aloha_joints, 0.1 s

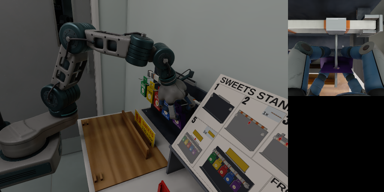R joints -27 72 19 84 -32 53 120, 629 -180 1063, 44 0 -90, -65 -69 -32, 37, tips 0 -28 156, 27 0 156, 0 28 156, -28 0 156. Torso joints 580. Base. Camera 223 -620 1400, 43 79 -43, 89 -45 7
[-0.469, 1.264, 0.338, 1.471, -0.555, 0.926, 2.097, 0.23, 0.000, -0.028, 0.156, 0.027, 0.000, 0.156, 0.000, 0.028, 0.156, -0.028, 0.000, 0.156, 0.580, 0.000, 0.000, 0.000]

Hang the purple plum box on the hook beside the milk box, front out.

[-0.495, 1.329, 0.323, 1.546, -0.597, 0.765, 2.073, 0.14, 0.000, -0.023, 0.155, 0.020, -0.001, 0.153, -0.001, 0.020, 0.153, -0.019, -0.001, 0.152, 0.580, 0.000, 0.000, 0.000]
